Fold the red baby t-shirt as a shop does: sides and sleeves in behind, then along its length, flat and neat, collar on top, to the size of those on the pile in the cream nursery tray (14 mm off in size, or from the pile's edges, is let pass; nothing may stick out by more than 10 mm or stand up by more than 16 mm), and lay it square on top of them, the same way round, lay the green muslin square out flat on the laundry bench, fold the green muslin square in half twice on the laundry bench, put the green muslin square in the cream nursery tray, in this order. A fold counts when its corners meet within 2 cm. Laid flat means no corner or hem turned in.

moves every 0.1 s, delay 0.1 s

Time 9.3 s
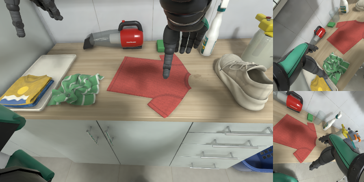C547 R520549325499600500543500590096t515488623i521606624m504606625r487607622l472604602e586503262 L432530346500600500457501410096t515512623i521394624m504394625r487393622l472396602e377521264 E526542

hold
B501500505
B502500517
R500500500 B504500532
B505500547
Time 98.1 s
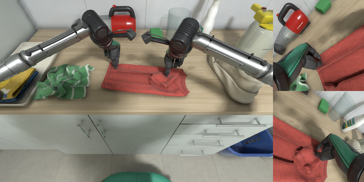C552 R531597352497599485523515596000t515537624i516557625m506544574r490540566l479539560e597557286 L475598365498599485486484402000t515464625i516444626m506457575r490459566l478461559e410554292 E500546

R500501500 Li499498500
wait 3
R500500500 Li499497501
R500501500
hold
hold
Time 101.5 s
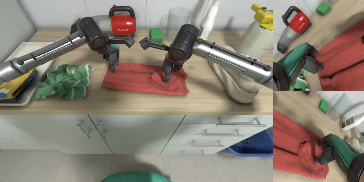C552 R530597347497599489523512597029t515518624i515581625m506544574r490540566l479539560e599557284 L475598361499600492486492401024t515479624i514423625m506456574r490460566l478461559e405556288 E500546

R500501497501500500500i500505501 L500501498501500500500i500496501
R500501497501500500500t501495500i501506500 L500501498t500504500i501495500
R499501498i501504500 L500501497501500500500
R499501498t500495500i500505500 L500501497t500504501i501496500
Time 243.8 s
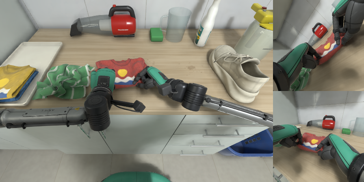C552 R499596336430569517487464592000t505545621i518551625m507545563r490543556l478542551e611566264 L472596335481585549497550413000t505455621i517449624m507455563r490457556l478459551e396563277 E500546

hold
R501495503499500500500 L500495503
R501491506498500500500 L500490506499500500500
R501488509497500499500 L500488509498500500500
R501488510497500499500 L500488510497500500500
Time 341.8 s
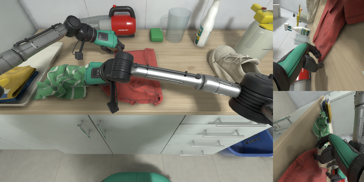C552 R464598339500585553400495507022t515530623i523568625m507567624r490540565l479539559e571562296 L472599390514586549401514504017t515468623i523436625m506435624r490460564l479461558e411552293 E500546

R503500500t501510498i500494499m500495499r500500497l501501497 L502500500500501498500t501488496i499506498m499506498r500500497
R503499500501500501500t500499501i500499500m500499501r500500497 L502499500500501497500t501492497i500505499m499505499r500500497l501499498
R503499500t499496502r500500497l500500498 L501500500500502497500t500494498i500504499l500500498
R502500499500499501500t499497502i500500501m500499501r500500497l500500498 L501500500500502497500t500496499i500504499m500503500r500500497l500500498
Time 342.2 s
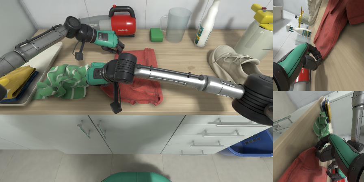C552 R466599339498584554400494506007t516539621i523561624m506562623r490540561l479540555e573563295 L473599390518586548402518506000t517455619i523442623m505442622r490460561l479460555e412553293 E500546

R502499499500499501500l500500498 L502499500t500495499i499505499m500503500l500500498
R503500499500499501500t500503500i500498500m500497500r500501497l500501498 L502499500r500499497l500499498
R503500500500499501500i500497500l500501498 L502499500t501494499i499506499m500504500l500499498
R503500500500499502500m500498500 L503499500500499501500t501493498m500504499
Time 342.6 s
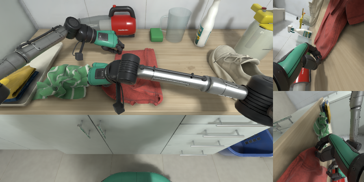C552 R466599338496584553400492505007t516538623i523561624m506560624r490540558l479540553e574563294 L474599390521585548402520507000t516455620i523442624m506444623r490460558l478460553e413554293 E500546

R503500500t500502500i500497500m500498500r500501499l500501499 L503499500i499507498r500499499l500499499
R503500500500499501500m500498500l500501499 L502499500500499501500t501492497i499508498m500505498l500499499
R502500500500499501500t500502500i500498500m500498500r500502499 L501499500500500501500r500499499
Ri500498500m500498500 Lr500499499
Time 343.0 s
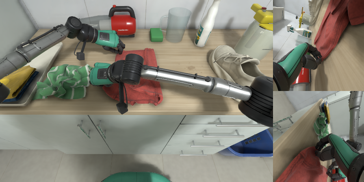C552 R468599339493584554401490503002t516540622i523558624m506557624r490541557l478541551e576563294 L475598390519586548402518506000t516455621i523443625m506445623r490459557l478458551e413553294 E500546

Rt500502500i500498500m500498500 Lt501490496i499508497m500505498r500498499
Rt500502499i500497499
Rt500503499m500498499r499501500
Ri500497499 Li499508497
Rm500499500
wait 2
R500496499m500499500 L501499500
R500492499 L501498500
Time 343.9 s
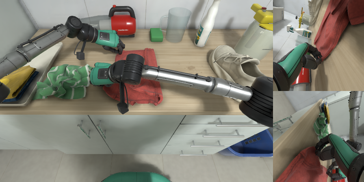C552 R468598339493584553401490503000t516542622i523556624m506554624r490543556l478541551e577563294 L475598390519586548402518506000t516455621i524444625m506446623r490457556l478458551e413553294 E500546

R501489500499500501500 L501496500500499501500
R502489500499499501500 L501496500
R503488500 L502496500500500501500
R503487500499499500500t500503499e504490504 L502496500500500501500i498508497
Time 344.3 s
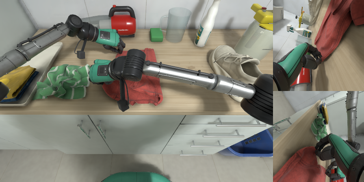C552 R468595338492585553401489503000t516542622i523556624m506554624r490543556l478541551e578562294 L475597390518586548402517506000t516455621i524444625m506446623r490457556l478458551e413552294 E500546

R504487499t500504499i500497499m500499500 L503495500500499501500
R504487499499499500500 L503495500500499501500
R505487499499499501500 L504494500501499502500
R507487499498498502500t500505498i499496499m500499499 L505495500500498503500t501490496e501491503
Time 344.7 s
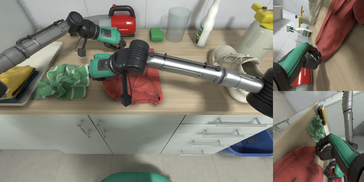C553 R469589338491585551401489502000t516543622i524556624m506553624r490543556l478541551e579558295 L476595390516586548401516505000t516455621i523444625m506446623r490457556l478458551e413551294 E500546

R512487499497497502500m500498499 L507495500500497505500
R517486499497495502500t501506498 L509494500500497507500
R521487499498495502500i499495498 L510494500500496508500m500505498
R524488499497495502500t501508497i499494498m500498499 L511494501500496508500
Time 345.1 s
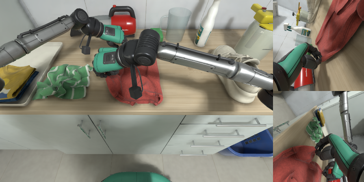C552 R474583337486587548401486497000t515543622i524556625m506552623r490543556l478541551e585555294 L479593390508587549400509501000t516455621i523444625m506446623r490457556l478458551e414547296 E500546

R525491499497494503500t501509497i499493498m500497499 L511495501500496508500
R525494500497494503500t501511496 L510497500500495508500i499509497
R524499500497494503500t502513495i498491497m500496498 L509499500500496508500
R522502500497494503500m499495498 L509500501500497508500t501489496
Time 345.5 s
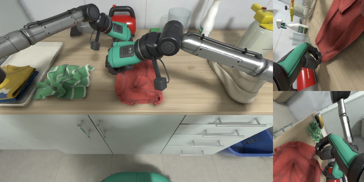C552 R485579337479588543402482489000t515544622i524556625m506551623r490543556l478541551e595552289 L483591391494587549400496494000t516455621i523444625m506446624r490457556l478458551e417542298 E500546

R521505500496493503500t502513495 L509501501499496507500m499506497
R521507500496493503500 L508502500500496507500
R520508500497494504500i498490497 L507502500500497507500
R519509500497494504500 L507502500500497507500t501489495
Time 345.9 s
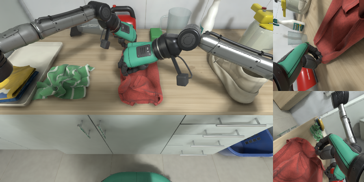C552 R494581336470588536405476481000t515545622i524556625m505550623r490543556l478541551e602553283 L486592391481586547402485489000t516455622i524444625m506446624r490457556l478458551e423539301 E500546

R517509500497494503500t502513494i497489496 L506502501500497507500e514491504
R514509500497495502500m500495498 L505502501500498505500
R512509500498496502500 L505502500500499504500
R511509500498496501500 L504503500500499504500
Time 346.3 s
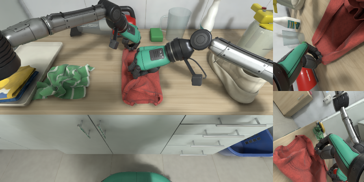C552 R501585336463588530408470474000t515547622i523553625m505550623r490543556l478541551e605557279 L488593391472584546404476485000t516454622i524444625m505447623r490457556l478458551e428536302 E500546

R510509500498496501500 L504502500500499504500
R509509500499497502500 L503502500500498503500
R508509500499497502500 L503502500500498503500
R507508500499497501500t501508497i499493497m501496498r500501499l500501499 L503502500501499503500
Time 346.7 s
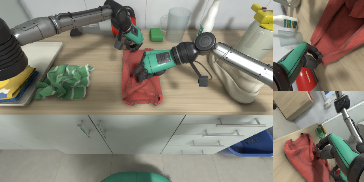C552 R505589336459587526411467469000t515547622i523553625m505550624r490543556l478541551e606559276 L490594391466582545406471483000t516454621i524444625m505447623r490457556l478458551e432535303 E500546

R506507499499498501500t500499500i500498499m501500500r500501498l500501498 L503502500
R505506499499498501500t499495501i501500500m500502501r500500499l500501500 L502501500500500502500
R502504500t499496501r500499502l501499502 L500501500
Rr500498504l501498504
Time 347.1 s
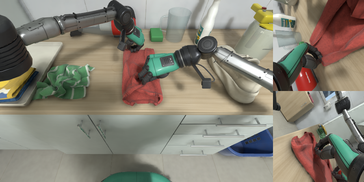C552 R508592336456587523413465467000t516545622i524553625m506551624r490544555l478542550e606561275 L491595391463581545407467482000t516454621i524444625m505447623r490457556l478458551e435535304 E500546

R500500500i499500500
Rr500499503l501499502
Rt500507498i499496499m500497499l501500502
Rt501514494i498493497m500494497r500499500l501500500
Rt501516493i498492496m500493496r500501498l500501499
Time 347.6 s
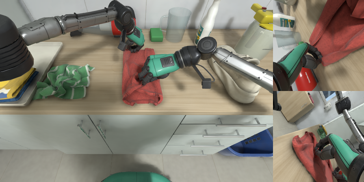C552 R508593336456587523413465466000t515544623i524553625m505552624r490542560l479540554e606561275 L491595391462581545407467482000t516454621i524444625m505447623r490457556l478458551e435535304 E500546

R500500500t500507497i499496498m500497498l500500498 L502500500
R501501499t499497501i500500501m500501501r500501497l500501498e502497500 L504500500
R501502499i500501501r500500499 L504501499
R501501499500500499500l500501500 L504501499500500499500t500490496m500505498
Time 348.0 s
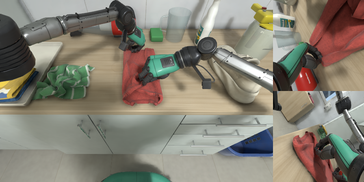C552 R508593336456587523413465466000t515544622i524553625m506552625r490542557l478541552e606560275 L492595391462581545407467482000t516454621i524444625m505447623r490457556l478458551e436535304 E500546

R501500499501502496500t500498500m500501500r500499502l500500501 L503500499500502497500t500492497i498507497m500504498
R501499499502504492500t500495501i500502500m500504500r500499504l500499503 L502500499500505494500t500493498i498507498m500504499
R500499499502505490500t499493501i500503500m501505500r500497505l501498506 L502500499500506492500t500497499i498505498m500502499r500501502l500501501
R500499500502506490500t499494501i500504500m501505500r500499507l500499504 L502500500500506492500t499505501i499501499m501498500r500501504l501501503
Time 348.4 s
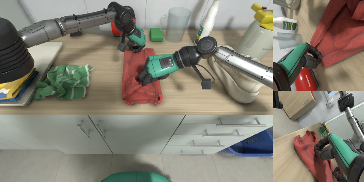C552 R509593336464590526409473469000t515541623i523554625m506554625r490541560l478541554e607558275 L493596391470583547405473486000t516455622i524444625m505447624r490457556l478458551e434536304 E500546

R501499500502506490500t500496501m500503501 L502500500500506492500t499510502i500498500m501495501r500502508l501503506
R502499500502505490500t501496501i500504500m500503501l500500502 L502501499499507492500t499511502i500497500m501494501r500501505l501502507
R503499500502505489500i500504500m500503500r500500501 L503499499499506490500t499510502i500495501m500494502
R504499499502505489500 L504499499500506489500t500505501m500496501r500500502
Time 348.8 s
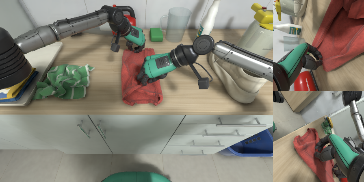C552 R510594336481593531404488477009t515535624i523559625m506559626r490540566l478540558e607554277 L495596391485586548401485496007t515464624i524442625m506442625r490459563l479461558e431540303 E500546

R505498499503504488500t500496500i500504500m500504500 L504499500500506488500t500505500i500496500m500496500l500500501
R505499499503504488500t500498500i500502500m500502500l501499501 L504500500499505488500t500502500i500498500m500498500l500500501
R503498500502504488500t500494500i500505500m500505500 L503500500499505489500t500504500i500495500m500495500r500500502
R502498500502504489500t500498500i500502500m500502500e494490510 L502499500500505489500t500502500i500497500m500498500
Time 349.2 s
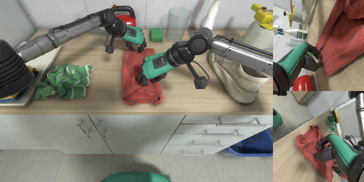C552 R513593336500594535402506483016t515531625i523563625m506562625r490540566l479539559e607550280 L498596391504587548400502504017t515469624i524438625m506437625r490459564l479461559e428546301 E500546

R501496500501503493500t500496500i500504500m500504500 L501497500500503493500t500503500i500496500m500497500r500501501
R500494499i500502500 L500494500i500498500
R500490499 L501489500t500502500m500498500
R501486499t500498500i500501500m500502500 L501486500t500502500i500499500m500498500
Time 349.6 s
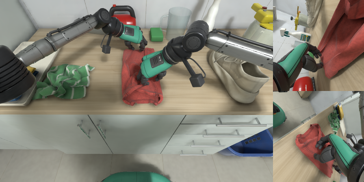C553 R514591336509593536402515487024t515527625i523567625m506566625r490540566l479539560e605547282 L498594391513587548401510508023t515472624i524434625m506434625r490460566l479461560e428549300 E500546

R500483500m500501500 L500483500e497489502
R501483501 L498482499e495488501
R505488503500501501500 L493487496499499501500
R510493507500501502500 L488493493498497501500
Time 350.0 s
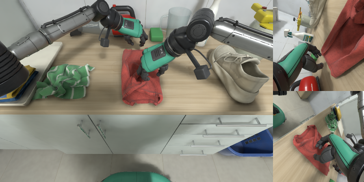C552 R514584336509593536402514487026t515526624i523567625m506568625r490540566l479539560e605545283 L498587391513587548401510508026t515474624i524433625m506432625r490460566l479461560e426545301 E500546

R514496509500502504500 L483495490498496501500
R517496511500503504500i500501500 L480493489498496502500t500501500i500499500
R519495512499503504500 L477493487497495502500
R521494513500503505500 L475492486497495502500
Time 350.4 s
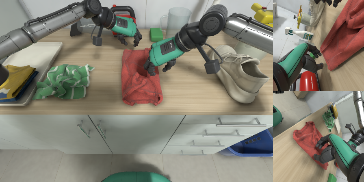C552 R521582341505593536401509490026t515526624i523568625m506568625r490540566l479539560e608545280 L490584386508588546400508501027t515474624i524432625m506432625r490460566l479461560e418543298 E500546

R521495513500503505500 L474492486497495502500
R521494514500503505500m500501500 L475492486496494502500m500499500e477489489
R522495514499503505500 L475492486496494503500e479488489
R521495514499503505500 L475492487497495503500e480490488
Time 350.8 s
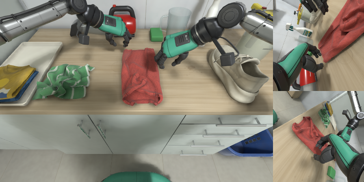C552 R530580347499594535400501495027t515526624i523568625m506568625r490540566l479539560e612544275 L479581380501591542400505492027t515474624i524432625m506432625r490460566l479461560e407539294 E500546

R520495513500503505500 L477493488497495502500
R518495511500503504500 L478494488497495502500
R515496510500502503500 L481494490498496502500
R512497508500502503500 L485495492498497501500
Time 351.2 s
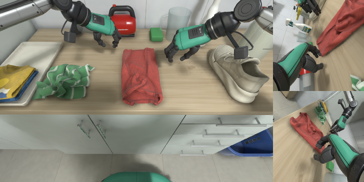C552 R538578352494594534400494499027t515526624i523568625m506568625r490540566l479539560e614544272 L468578374495592539401501485028t515474624i524432625m506431625r490460566l479461560e398536288 E500546

R507498504 L492497495498498501500
hold
hold
hold
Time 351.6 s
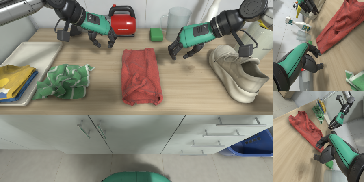C552 R541577354492594534400492500027t515526624i523568625m506568625r490540566l479539560e615545272 L465577373493593537402500482028t515474624i524432625m506431625r490460566l479461560e396535286 E500546

R496499498499501500500 L500499500499497498500
R492499495498503501500 L500499500498495496500
R491499494497504502500 L500500499497493496500
R491500493496504501500 L500500499497492496500t500501500i500499500m500499500
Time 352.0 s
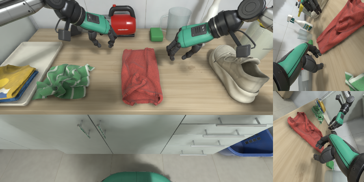C552 R538577352493594533400491503027t515526624i523568625m506568625r490540566l479539560e614545272 L465577373495594535403503477028t515474624i524432625m506431625r490460566l479461560e395535286 E500546

R490500493496504501500 L501500499497492495500
R489499493496504502500e500496501 L501500498496492495500
R488499493496505502500 L501500498496491495500
R488500493496505502500 L501500499496490494500
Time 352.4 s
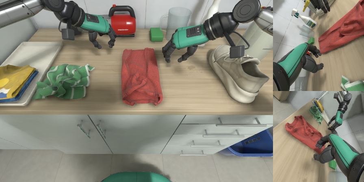C552 R534577349492596527401489510027t515526624i523568625m506568625r490540566l479539560e614544272 L466577372497596529407508465029t515475624i524431625m506431625r490460566l479461560e395535285 E500546

R488501493495505502500 L501501498496490494500
R488501493495505502500 L502501498496490494500
R488500493495506502500 L502501498496489493500
R487500493495506502500 L502501498495488493500t500501500i500499500m500499500e497497497
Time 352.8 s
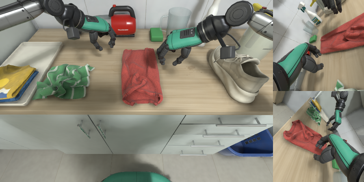C552 R529578346492597521403487519027t515526624i523568625m506568625r490540566l479539560e614544273 L467578371502597523415514450030t515475624i524431625m506431625r490460566l479461560e393536284 E500546

R487501493495506502500 L503502498495488493500
R487501494495506502500 L504501498495488493500
R487502494495506502500 L503503498495488493500
R487502494494507503500 L504503498495488492500t501501500i500499500
